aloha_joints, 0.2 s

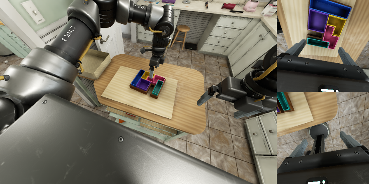R joints 125 31 -90 142 -76 32 -155, 342 -181 327, 0 0 -100, 0 -100 0, 110. L joints 107 9 -115 83 -70 19 69, 575 104 188, 0 -1 -100, 100 -8 0, 110. Torso joints 810. Base. Head 23 57. Camera 115 27 633, 50 21 -84, 39 -92 0
[1.868, 0.161, -2.001, 1.452, -1.217, 0.336, 1.212, 1.00, 2.183, 0.536, -1.569, 2.476, -1.322, 0.564, -2.698, 1.00, 0.810, 0.000, 0.000, 0.000, 0.397, 0.999]

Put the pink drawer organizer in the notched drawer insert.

done
